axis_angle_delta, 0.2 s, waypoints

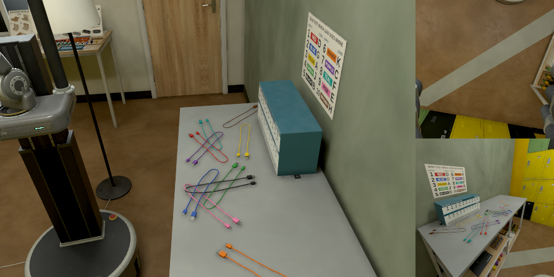R 569 -229 455, 0 0 -100, 0 100 0, 152, tips 0 -92 176, 30 90 178, 0 90 178, -30 90 178. Base. Camera 1315 527 893, -82 14 -55, 20 98 -5

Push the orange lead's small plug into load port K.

position: 0.1 0.1 0.0; rotation: -0.89 0.40 0.22 0.1; thumb: 0.0 0.0 0.0; index: 0.0 0.0 0.0; middle: 0.0 0.0 0.0; ring: 0.0 0.0 0.0
base: 2.4 0.1 5.6
